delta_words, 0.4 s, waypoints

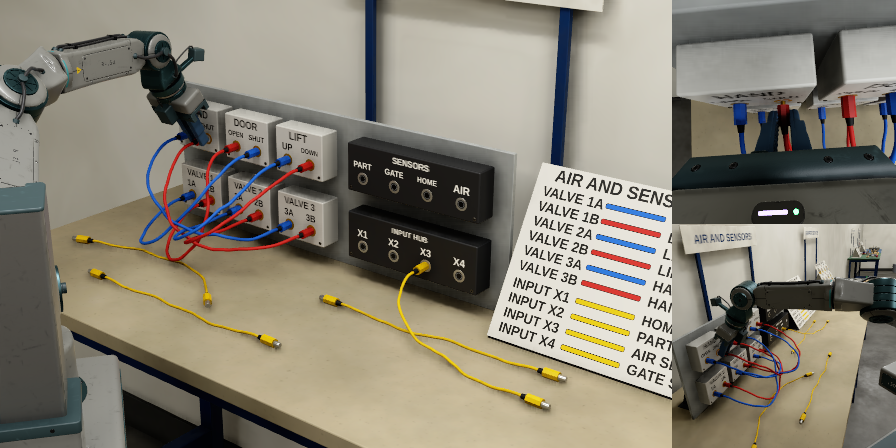R -278 638 2115, 32 87 38, 77 -1 -64, 14. Base. Camera 847, 0 36 93, 100 1 0

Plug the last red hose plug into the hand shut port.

R right 10 away 12 tipaway 1 tipright 1 close 13 B500500501
